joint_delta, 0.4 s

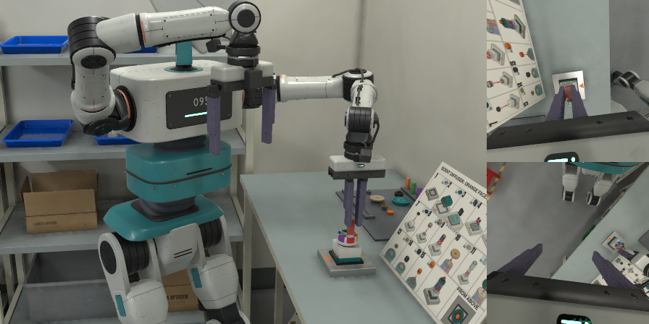R joints 133 22 -104 85 -51 98 -120, 431 -93 1166, 0 0 -100, 0 100 0, 128. L joints 97 46 -100 98 94 -84 -158, 484 225 920, 2 -1 -100, -49 -87 0, 15. Torso joints 352. Base. Camera 1350 -830 1514, -74 60 -31, 62 78 1

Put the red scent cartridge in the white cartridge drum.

R500500500501500499500500 L490498478502487530504493 B500500500
